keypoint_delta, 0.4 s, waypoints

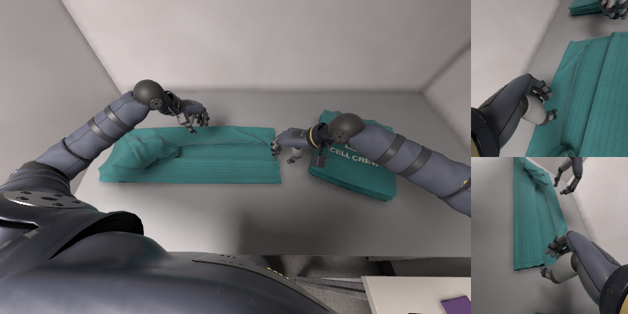R 162 509 324, 0 100 0, -83 0 56, 30, tips 15 24 124, 21 70 125, 4 69 125, -13 70 122, -27 72 109. L -133 485 434, -1 100 0, -68 0 -73, 26, tips 15 -27 124, 21 -67 125, 4 -68 125, -13 -68 122, -28 -70 109. Base. Head 17 57. Camera 601, 0 84 54, 100 0 0

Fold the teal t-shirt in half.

R491508491509500509490500492t500498500i500502500m500502500r500501500l500502500 L620509526487499512514499492t500503500i500498500m500498500r500497500l500497500 B500500500 E499500
